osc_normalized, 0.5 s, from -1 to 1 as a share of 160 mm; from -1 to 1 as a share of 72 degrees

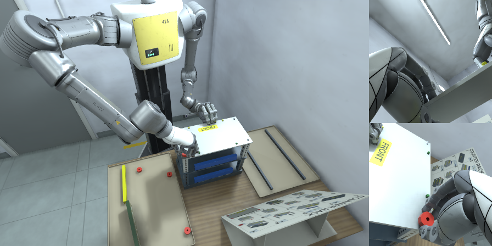R 617 -148 275, 0 0 -100, 56 83 0, 18, tips 16 33 134, 26 68 136, 7 66 135, -11 46 60. L 536 32 270, 97 -24 -10, -9 2 -100, 25, tips 11 -2 133, 22 -42 120, 5 -44 116, -11 -42 115. Base. Camera 1001 -354 871, -62 34 -71, 50 87 -2

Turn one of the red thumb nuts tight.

[-0.001, 0.006, 0.012, 0.003, 0.003, 0.254, 0.57, 0.005, -0.053, 0.013, 0.008, 0.047, 0.008, 0.000, 0.027, 0.003, 0.000, 0.000, -0.011, -0.002, -0.001, 0.001, 0.000, 0.000, 0.000, 0.53, 0.000, 0.000, 0.000, 0.000, 0.000, 0.000, 0.000, 0.000, 0.000, 0.006, 0.025, -0.004, 0.000, 0.000, 0.000]
